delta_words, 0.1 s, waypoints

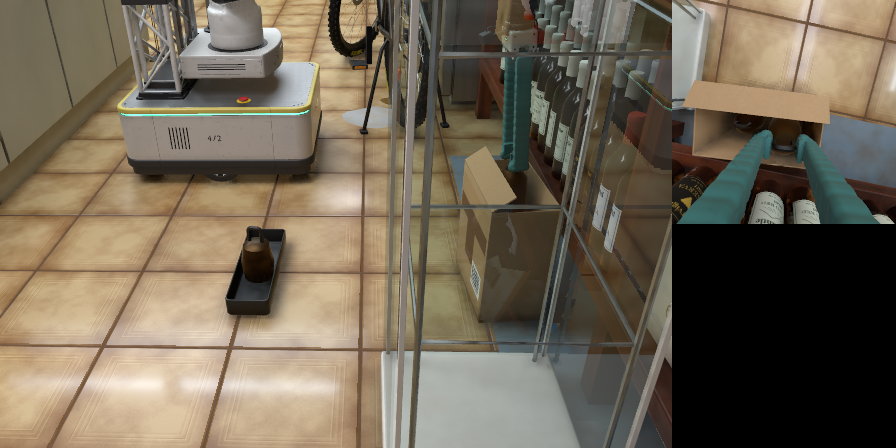R 417 653 1380, 9 100 0, -4 0 100, 45. Camera 1009, -1 52 86, 100 2 0

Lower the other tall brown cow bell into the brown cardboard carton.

R down 24 tipaway 0 close 9
